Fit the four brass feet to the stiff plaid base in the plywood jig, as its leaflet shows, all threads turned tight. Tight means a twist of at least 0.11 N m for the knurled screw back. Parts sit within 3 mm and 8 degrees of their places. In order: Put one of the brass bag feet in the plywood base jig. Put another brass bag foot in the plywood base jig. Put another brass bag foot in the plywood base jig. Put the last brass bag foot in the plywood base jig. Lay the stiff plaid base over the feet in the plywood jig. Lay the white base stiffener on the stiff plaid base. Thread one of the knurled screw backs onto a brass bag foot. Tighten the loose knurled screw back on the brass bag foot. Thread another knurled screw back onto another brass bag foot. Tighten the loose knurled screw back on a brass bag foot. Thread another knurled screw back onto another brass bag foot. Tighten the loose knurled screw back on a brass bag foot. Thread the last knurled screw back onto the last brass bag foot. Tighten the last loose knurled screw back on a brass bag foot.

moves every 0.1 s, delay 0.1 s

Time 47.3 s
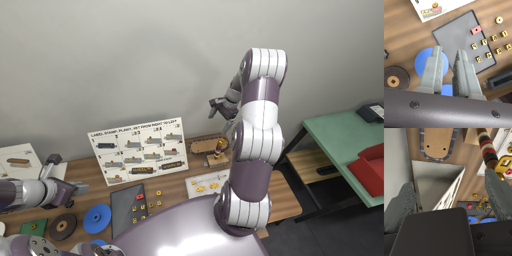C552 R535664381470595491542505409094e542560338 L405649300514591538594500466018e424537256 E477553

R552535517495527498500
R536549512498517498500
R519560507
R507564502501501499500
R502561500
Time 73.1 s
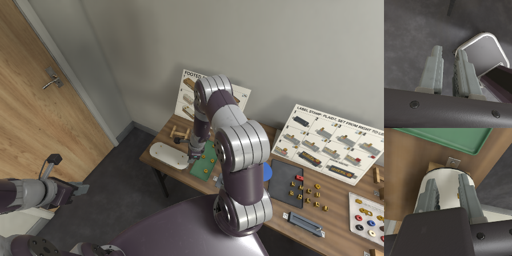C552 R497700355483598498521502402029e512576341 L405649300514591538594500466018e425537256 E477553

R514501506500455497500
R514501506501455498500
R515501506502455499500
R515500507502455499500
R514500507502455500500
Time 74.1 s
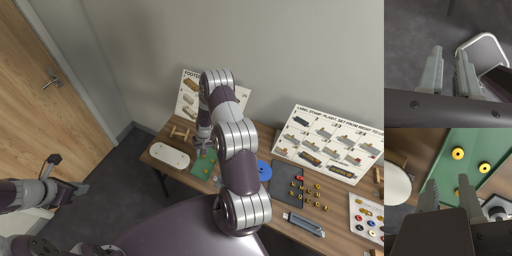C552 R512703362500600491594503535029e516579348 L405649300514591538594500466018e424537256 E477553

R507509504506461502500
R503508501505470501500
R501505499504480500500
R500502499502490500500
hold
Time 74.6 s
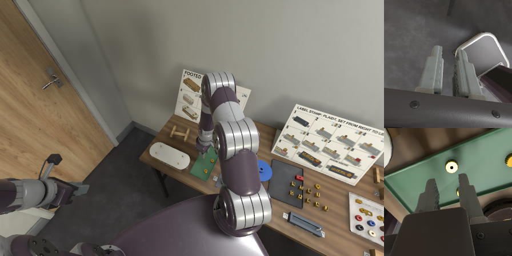C552 R515707364500600499560500580029e517582349 L405649300514591538594500466018e424537256 E477553

hold
hold
R500507502
R500516504
R500522504
R500523503
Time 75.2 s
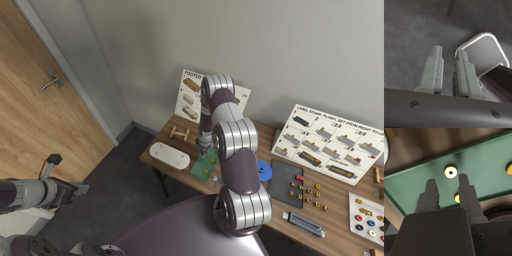C552 R515712365500600499559500580029e517588351 L405649300514591538594500466018e424537256 E477553

R500517501
R500509500
hold
hold
hold
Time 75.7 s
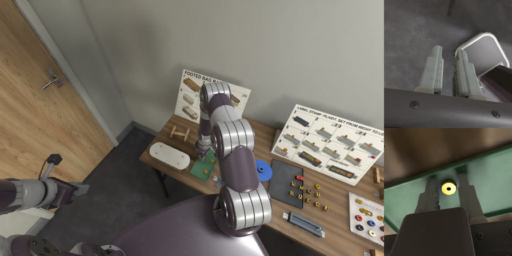C552 R514718366500600499559500580029e516593352 L405649300514591538594500466018e425537256 E477553

hold
R501499499501500500485
hold
hold
hold
hold
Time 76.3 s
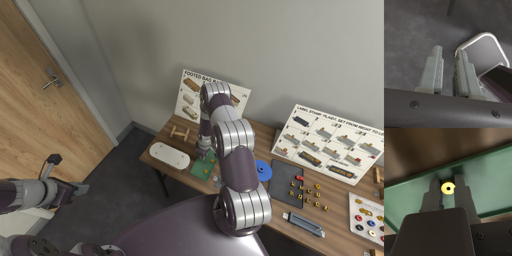C552 R515718366500600500559500580020e516592352 L405649300514591538594500466018e424537256 E477553

R500499500500500500494
R500494499500498500500
R500484499500493500500
R499474499500481501500
R496468498499464501500
R489471496499454500500
R480479494500450500500
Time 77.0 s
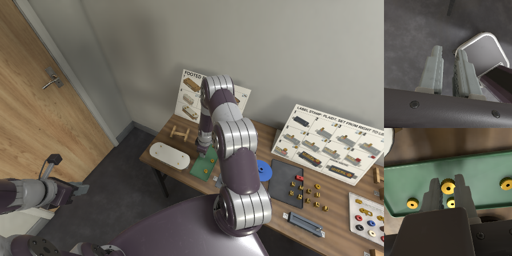C552 R513707366499600500524500597020e515581348 L405649300514591538594500466018e424537256 E477553

R473487491500450500500
R468494491500450500500
R467498490500450500500
R467499490499450501500
R468500490499452501500
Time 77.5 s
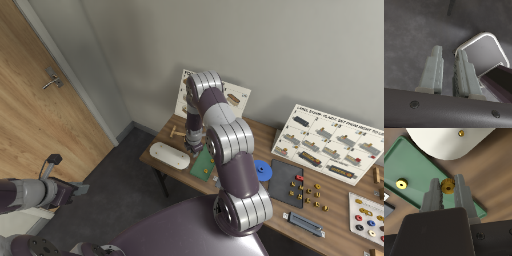C552 R498702361501600500436500576020e503578342 L405649300514592538594500466018e425537256 E477553

R470501491500455501500
R477503493500463501500
R488505496500477501500
R497504498500489501500
R500501499500496501500
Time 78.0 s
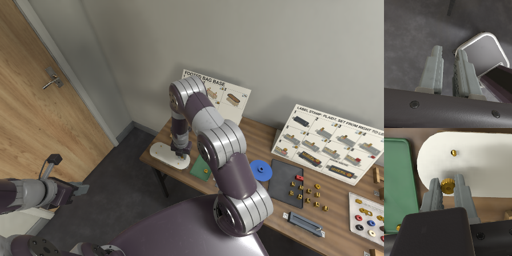C552 R486704358500600500402500522020e495580340 L405649300514591538594500466018e425537256 E477553

hold
hold
hold
R501499500
R501500501
R501500503
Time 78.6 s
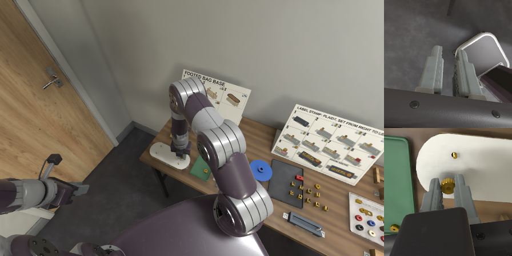C552 R486704358500600500402500520020e495581340 L405649300514591538594500466018e425537256 E477553

R501500504
R501501504500497500500
R502501504500492500500
R501501504501487500500
R501502503501484500500
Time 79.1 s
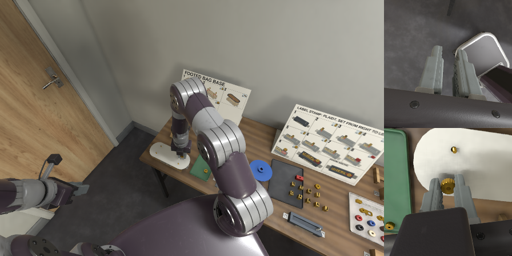C552 R486705361500600499401500512020e496582341 L405649300514591538594500466018e425537256 E477553

R501503501500483500500
R501504499500484500500
R501503499500486500500
R500502499500490500500
R500501499500494500500
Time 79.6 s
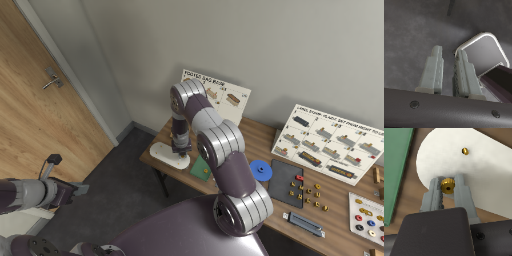C552 R486707361500600500401500483020e496584342 L405649300514591538594500466018e425537256 E477553

hold
R501499500
hold
hold
hold
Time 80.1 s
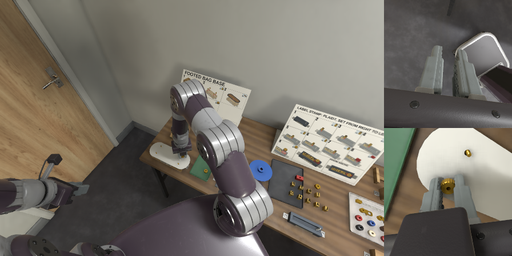C552 R486707361500600500402500480020e496584342 L405649300514591538594500466018e425537256 E477553

hold
R501499499
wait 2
R501499499500523500500
R501499499500546500500
R501499499500554500500
R502499499500554500500
R502500499500554499500
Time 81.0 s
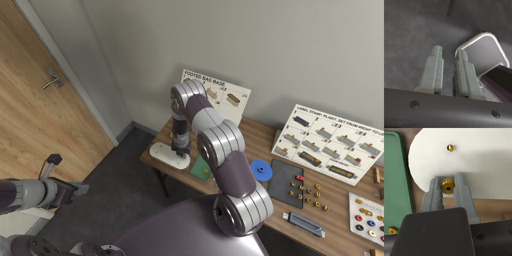C552 R486707361499600500410500543020e496584342 L405649300514591538594500466018e425537256 E477553

R502500499500554499500e497500503 Le501500500
R501499499500555499500
R501499499500555500500
R502499499500555500500
R502499499500555500500
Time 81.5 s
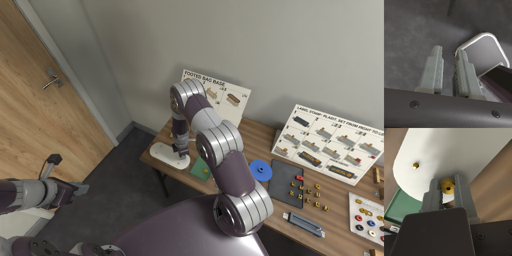C553 R486708361499600500489499599020e496584342 L405649300514591538594500466018e425537255 E477553

R501500499500555499500
R501500499499554499500
R501500498500554500500
R501500499500555500500
R501500499500555500500
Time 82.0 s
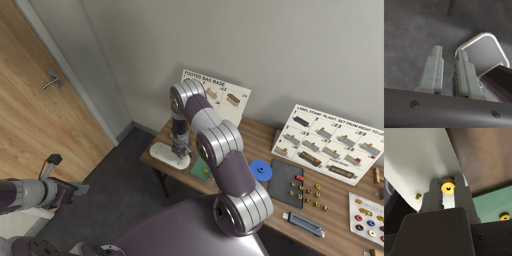C552 R486708362500600501580499561020e495584342 L405649300514591538594500466018e425537256 E477553

R502500499500555500500
R501500499500555500500
R501500499500555500500
R501500499500555500500
R501500499500554500500
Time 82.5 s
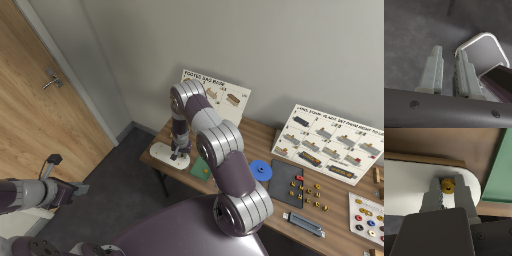C552 R486708362500600500593500463020e496584342 L405649300514591538594500466018e425537256 E477553

R501500499500554500500
R501500499501555499500
R501500499500555499500
R501500499500555500500
R501500499501555500500
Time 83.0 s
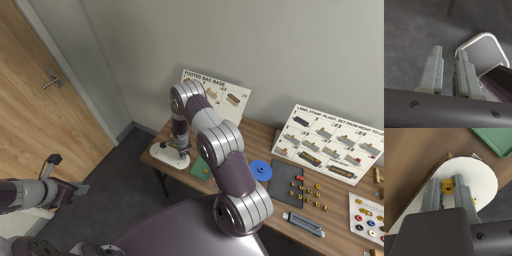C552 R486708362500600499516499401020e496584342 L405649300514591538594500466018e425537256 E477553

R501500499501554500500
R501500499500554500500
R501500499500551500500
R501500500500532499500
R501500500500511499500
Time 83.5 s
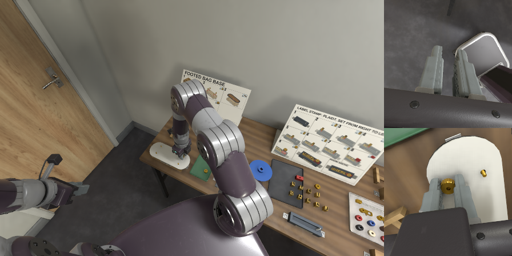C552 R486708361500600500428500431020e496584342 L405649300514591538594500466018e425537256 E477553

hold
hold
R501500500500477501510
R501500500500454501500
R501499500500445500500e498499503 Le501500500
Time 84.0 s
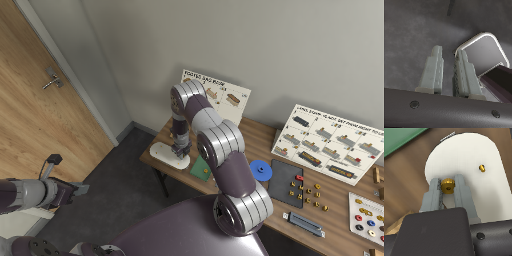C552 R486708362500600500442500419030e496584342 L405649300514591538594500466018e425537256 E477553

R501498499500445500500
R501499499500445500500
R501500499500445500500
R500499499500446501500
R500499499500446501500
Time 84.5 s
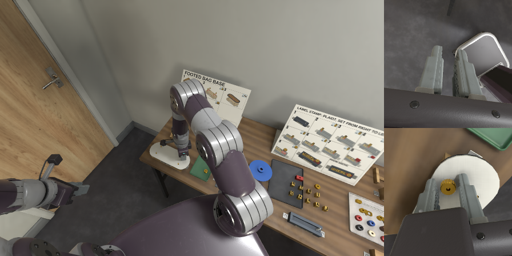C552 R486708361500600500541500409030e495584343 L405649300514591538594500466018e425537255 E477553

R501499500500445500500
R501499500500445500500
R500499500500445500500
R500499499500446500500
R501499499500446500500
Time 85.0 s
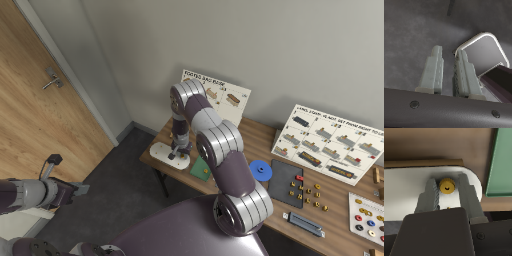C552 R486708362500600500599500488030e495584342 L405649300514591538594500466018e425537255 E477553

R501499499499445500500
R501499500499445500500
R501499500500446500500
R501499499500446500500
R500500498500445500500
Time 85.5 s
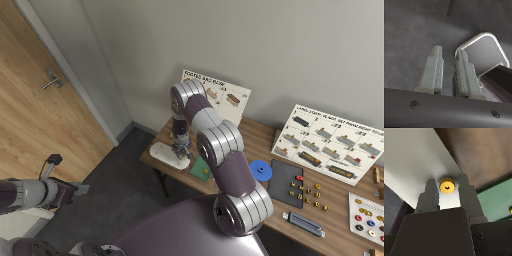C552 R486708362500600500562500578030e496584342 L405649300514591538594500466018e425537255 E477553

R500500499500445501500
R501499499500445500500
R501499499500445500500
R501499499500446500500
R501499500500446500500
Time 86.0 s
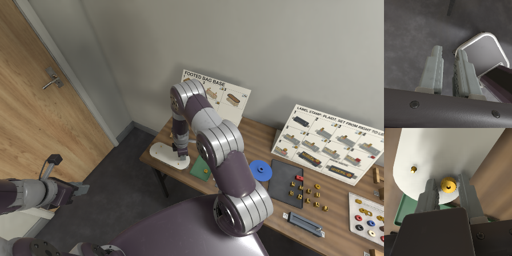C552 R486708361500600500465500594030e496584342 L405649300514591538594500466018e425537255 E477553

R501499500500445500500
R501499499500445501500
R500499499500446501500
R500499499500446500500
R501499500500449500500
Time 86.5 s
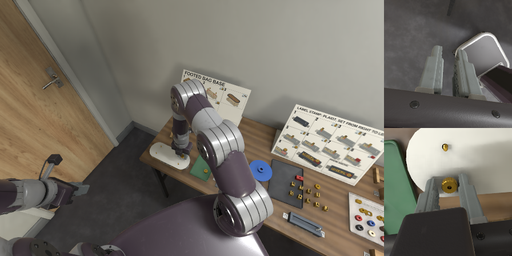C552 R486708361500600500402500519030e496584342 L405649300514591538594500466018e425537255 E477553

R501499500500468500500
hold
R500499499500498500500
hold
hold
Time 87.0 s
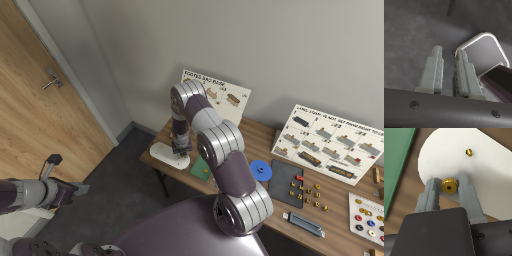C552 R486708361501600500402500479030e495584342 L405649300514591538594500466018e425537255 E477553

R501500499500523501484
R501500499500546500500
R501499499500555500500
R501499499501555500500
R501499499500555499500
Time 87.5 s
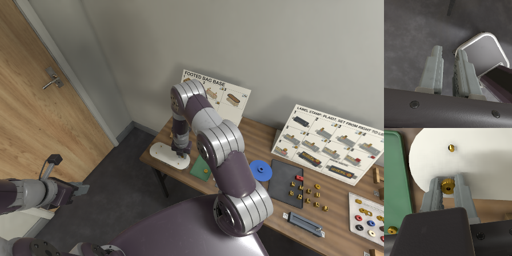C552 R486708361499600500409500543020e496584342 L405649300514591538594500466018e425537255 E477553

R501499498500554499500
R501499498500554500500
R501499498500555500500
R502499498500555499500
R501499498500555499500e498500503 Le501500501
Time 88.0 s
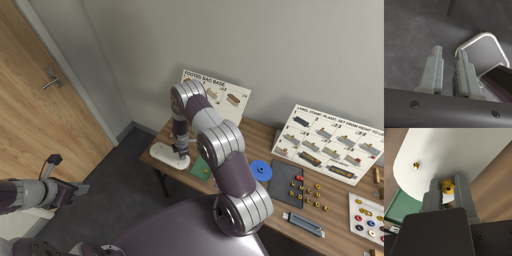C553 R486708361500600501490499599020e496584342 L405649300514591538594500466018e425537255 E477553

R501499498499555500500
R501500498499555500500
R501500498500555500500
R501499498500555500500
R501499498499554500500
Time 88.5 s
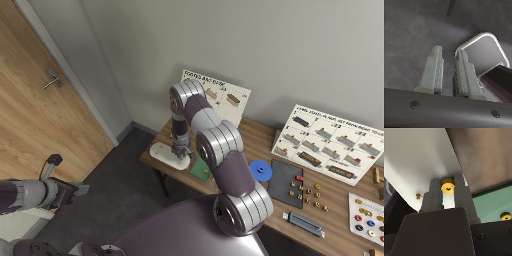C553 R486708361500600501580499560020e495584342 L405650300514591538594500466018e425537255 E477553

R500499499499554500500
R500500499500555500500
R500499499500555500500
R500499499500555500500
R501500500500555500500
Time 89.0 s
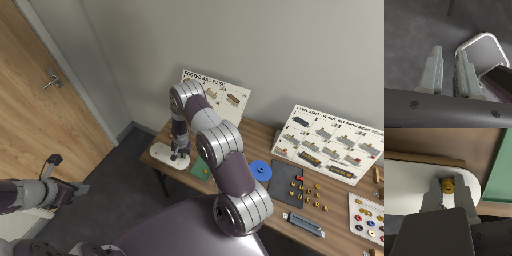C552 R486708361500600500593500463019e495584342 L405650300514591538594500466018e425537255 E477553

R501500500500554500500
R501500499501554500500
R501500499501555500500
R501500499500555500500
R501500499500555500500
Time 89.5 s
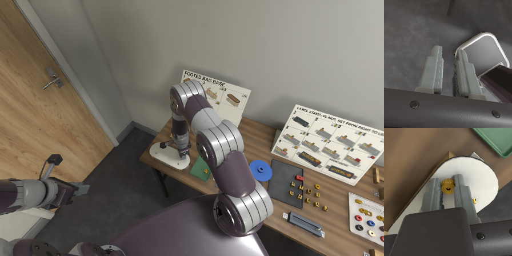C552 R486708362500600500516500401019e495585342 L405650300514591538594500466018e425537255 E477553

R501500499500555499500
R501500499500554500500
R501500499500551500500
R501500499500532500500
R501499499500511500500
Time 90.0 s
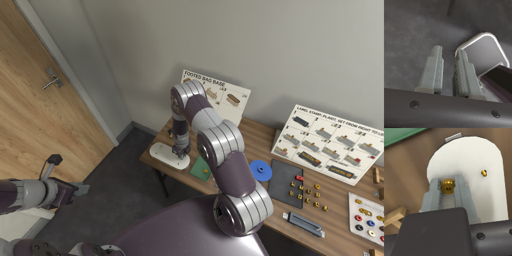C552 R486708362500600500428500431019e496585342 L405650300514591538594500466018e425537255 E477553

R501499500
hold
hold
R501499500500477500510
R501499500500454500500
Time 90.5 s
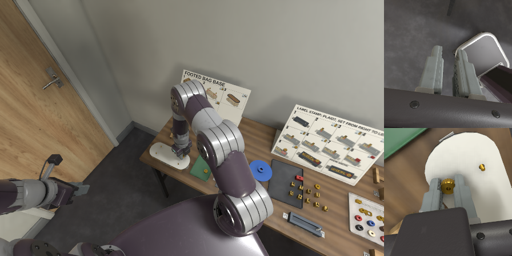C552 R486708362500600500428500430019e496585342 L405650300514591538594500466018e425537255 E477553

R501499499500446500500
R500499499500446500500
R500499499500445501500
R500500499500445501500
R501500499500446500500
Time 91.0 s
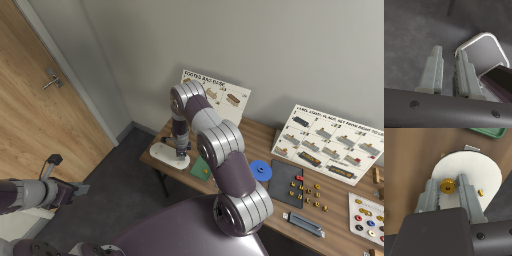C552 R486708362500600500521500402029e496585342 L405650300514591538594500466018e425537255 E477553

R501499499500446500500
R501499499500445500500e499499503 Le500501500
R501499499500445500500
R500499499499445500500
R500499500499446500500
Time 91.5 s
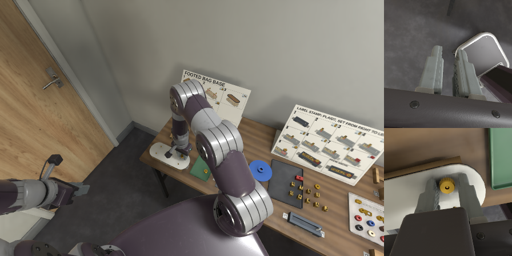C552 R486708361500600500595500468029e495585342 L405650300514591538594500466018e425538255 E477553

R501499500500446501500
R501500499500445501500
R501500499500445500500
R500499499500445500500
R500499499500446500500
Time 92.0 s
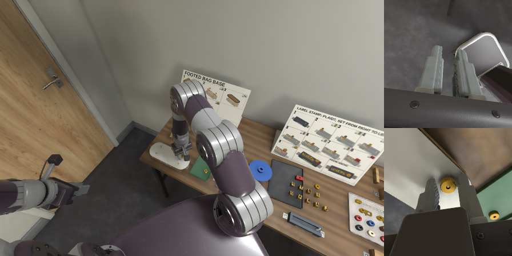C552 R486709362500600500577500564029e495585343 L405650300514591538594500466018e425538255 E477553

R501499499500446500500
R501499499500445500500
R501499499500445500500
R501500499500445500500
R501499499500446500500
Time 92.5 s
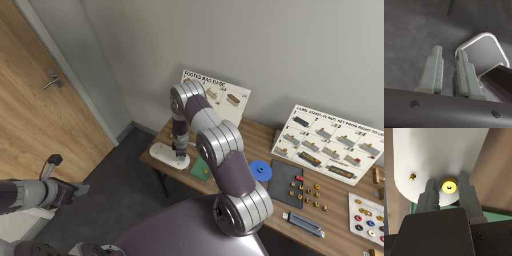C552 R486708361500600500485500599029e495585342 L405650300514591538594500466018e425538255 E477553

R500499499500446500500
R500499499500445501500
R501500499500445501500
R501499499500446500500
R501499499500446500500
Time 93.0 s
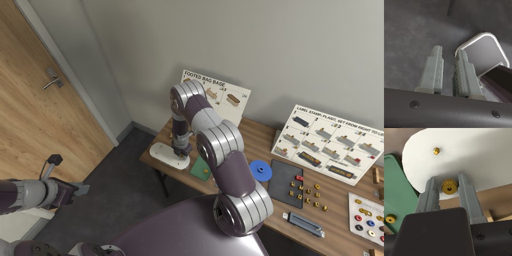C552 R486709361500600500408500538029e495585342 L405650300514591538594500466018e425538255 E477553

R500499499500449500500
R500499500500468500500
hold
R501499499500498500500
hold
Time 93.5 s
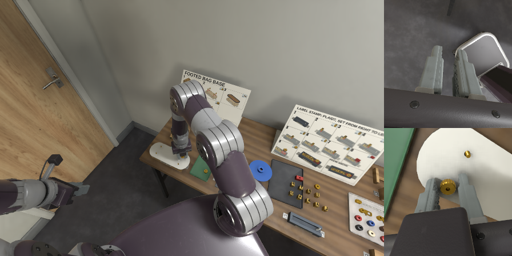C552 R486708361500600500402500480029e495585342 L405650300514591538594500466018e425538255 E477553

R501500499500504501485
R501500500500523500500
R500499500500544500500
R500499500501553500500
R501500500501555500494
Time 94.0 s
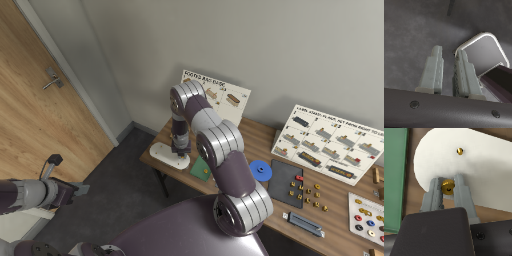C552 R486708361500600500403500523019e495585342 L405650300514591538594500466018e425538255 E477553

R501500500500555500500
R501500500500555500500
R501500500500554499500
R502500500500554499500
R502500500500555500500
